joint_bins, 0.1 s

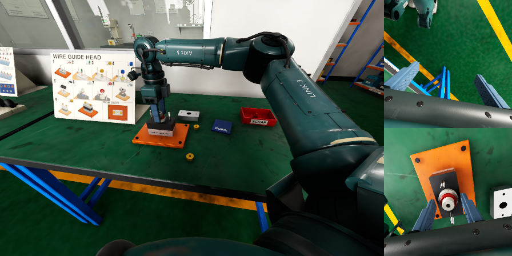R joints 114 25 -106 77 -67 91 -5, 526 -129 96, -1 0 -100, 80 -60 0, 49. L joints 25 133 1 111 138 -100 16, 264 388 240, 0 0 -100, 0 100 0, 110. Torso joints 242. Base. Head -28 37. Camera 106 -41 344, 71 -37 -60, -47 -88 0

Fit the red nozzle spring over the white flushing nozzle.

129 128 129 127 129 130 128 113 128 128 128 128 128 128 128 255 128 128 128 128 128 128
